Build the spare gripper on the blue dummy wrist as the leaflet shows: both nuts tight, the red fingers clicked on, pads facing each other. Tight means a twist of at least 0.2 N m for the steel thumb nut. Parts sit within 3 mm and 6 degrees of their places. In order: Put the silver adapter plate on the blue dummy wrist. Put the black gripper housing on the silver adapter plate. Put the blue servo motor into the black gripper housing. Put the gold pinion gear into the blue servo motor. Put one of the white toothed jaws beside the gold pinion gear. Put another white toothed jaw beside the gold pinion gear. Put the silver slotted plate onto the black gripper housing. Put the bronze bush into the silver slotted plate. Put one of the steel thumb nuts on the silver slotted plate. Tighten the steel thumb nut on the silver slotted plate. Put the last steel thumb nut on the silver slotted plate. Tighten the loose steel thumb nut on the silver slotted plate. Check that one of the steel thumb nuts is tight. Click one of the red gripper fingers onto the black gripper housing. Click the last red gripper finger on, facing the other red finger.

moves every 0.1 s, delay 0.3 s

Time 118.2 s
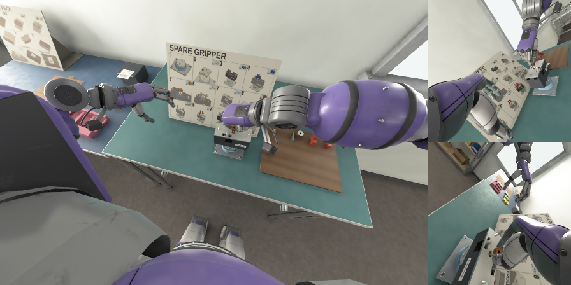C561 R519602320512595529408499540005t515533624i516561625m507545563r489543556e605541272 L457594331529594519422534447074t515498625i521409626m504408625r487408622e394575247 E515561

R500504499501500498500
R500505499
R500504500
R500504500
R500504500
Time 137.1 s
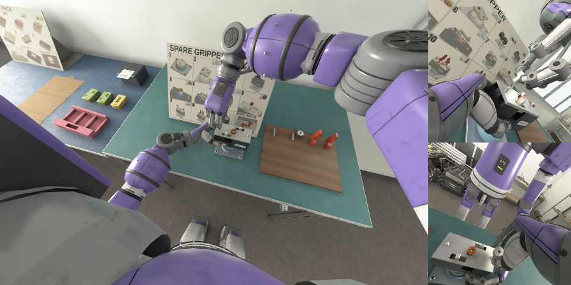C561 R507597324499600499450499413019t515529624i523562625m506564625r490541561e564534296 L514620323594519471470501404050t516486624i521421625m504421625r487421621e435602245 E515561

Rr500500498
Ri500498499r500501498
R499501501498500496500t500504499
R498503502495500493500t500503499i500499499
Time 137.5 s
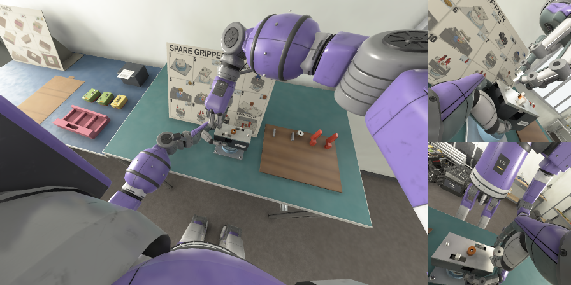C561 R507597324499600499450499413019t515529624i523562625m506564626r490541561e564534296 L514620323594519471470501404050t516486624i521421625m504421625r487421621e435602245 E515561

R497504502493500491500m500497499r500499501 Lt501463490
R498504502494501491500t500503499i500501500r500499502e474511502
R499503501496500494500t500505499i500499500m500497498e483510500
Rt500507499m500496498r500501500
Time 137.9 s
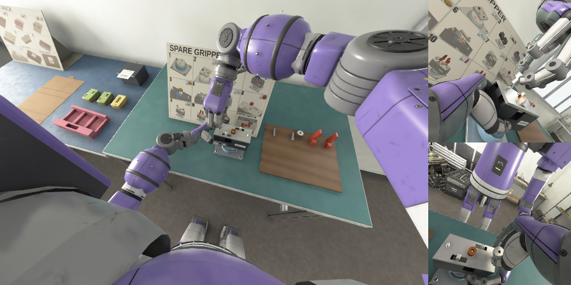C561 R507598324505600494450498413019t515529624i524562625m506564626r490542560e560534297 L514620323594519471470501404050t516486624i521421625m504421625r487421621e435602245 E515561

Rt500508498i499497500m500495498r500501498
Rt500508498r500501497
R500500501501500499500t500506499i500498500
R500501500504500498500t500505499m500496499
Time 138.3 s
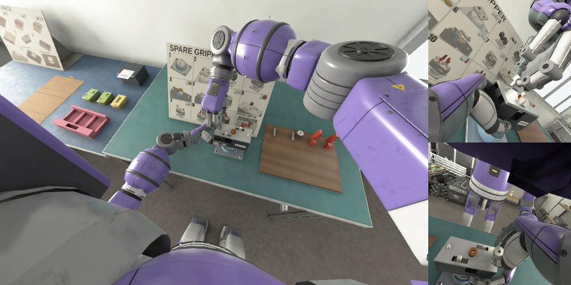C561 R507599324512599489450497414019t515529624i524562625m506564625r490542561e553538297 L514620322594519471470501404050t516486624i521421625m504421625r487421621e435602245 E515561

R499501499506500498500t500504499i500499499r500500501
R500502499505500499500t500503499i500500499m500497499r500499502e509503499
R500503500i500501500
R501504500t500502499r500499502
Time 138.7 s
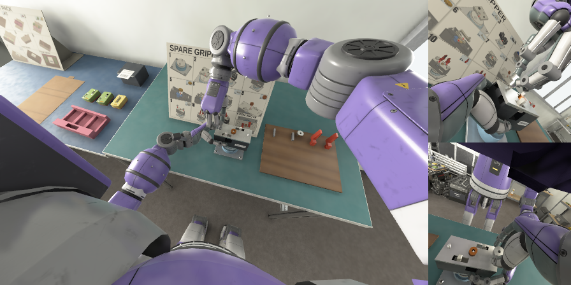C561 R507599324514599493450501414019t515529625i524562625m506564625r490542558e554537297 L514620322594519471470501404050t516486624i521421625m504421625r487421621e435602245 E515561

R500503501t500506499i499499500m500496499
R500504500i499497500
R500504500t500507498i499497499m500495498r500501499e499508499
R500503500m500495498r500501498e500510499
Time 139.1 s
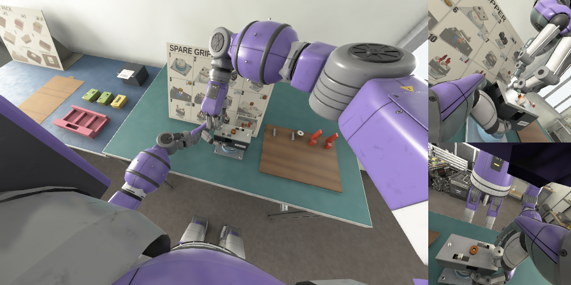C561 R507601324515599496450504414020t515529624i524563625m506564625r490541561e556538297 L514620323594519471470501404050t515486624i521421625m504421625r487421621e435602245 E515561

R500503501t500505499i500499499m500496498e500508499
hold
R500500500t500507499i500498500m500495499 Lt500463490m501511497
Rt500508498m500495498r500500499
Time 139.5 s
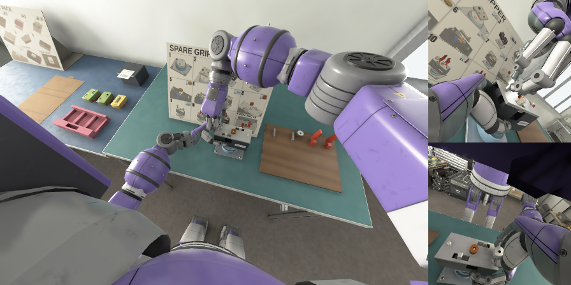C561 R507602324514599496450504414018t515529624i523562625m506564625r490542560e556541296 L514620322594519471470501404050t516486624i521421625m504421625r487421621e435602245 E515561

Rr500500498
Rt500505499m500497499r500500499
Rt500502500i500499500m500499500
Rt500499500i500501500m500501500r500500501
Rt500499500i500502500m500501500
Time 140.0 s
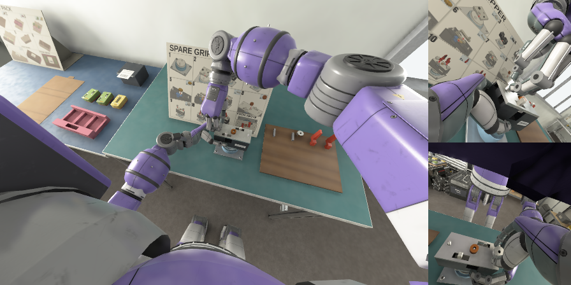C561 R507602324514599496450504414018t515529624i524562625m506564625r490542558e556541296 L514620322594519471470500404050t515486624i521421625m504421625r487421621e435602245 E515561

Rt500498500i500503500m500502500r500500501
Rt500498500i500503500m500503500
Rt500496500i500504500m500504500
Rt500497500m500502500r500499503
Rt500499500r500499505
Ri500501500r500499505
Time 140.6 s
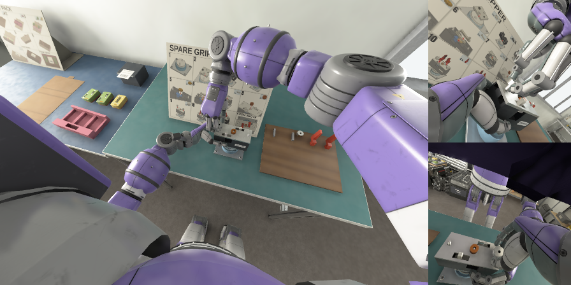C561 R507602324514599496450504414025t515526625i524565625m506567625r490542559e556541296 L514620322594519471470500404050t515486624i521421625m504421625r487421621e435602245 E515561

R500500500500500501500i500501500
R501500500502500508500r500500502
R501500500504500514500t500504500i500497500m500497500
R502500500504501512500t500505499i500498500m500498500
